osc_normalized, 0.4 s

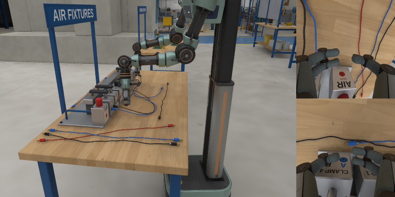R 431 -442 60, 0 0 -100, 4 100 0, 23, tips 0 -21 129, 12 20 131, -12 20 131. L 475 262 91, -2 24 -97, -4 97 24, 23, tips 0 21 129, 12 -20 130, -12 -20 131. Base. Camera 375 1413 584, -1 -93 -37, -100 2 -1

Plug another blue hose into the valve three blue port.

[0.000, 0.003, -0.038, 0.000, 0.000, 0.000, 0.63, 0.000, 0.000, 0.000, 0.000, 0.000, 0.000, 0.000, 0.000, 0.000, 0.000, 0.000, 0.000, 0.000, 0.000, 0.000, 0.63, 0.000, 0.000, 0.000, 0.000, 0.000, 0.000, 0.000, 0.000, 0.000, 0.000, 0.000, 0.000]
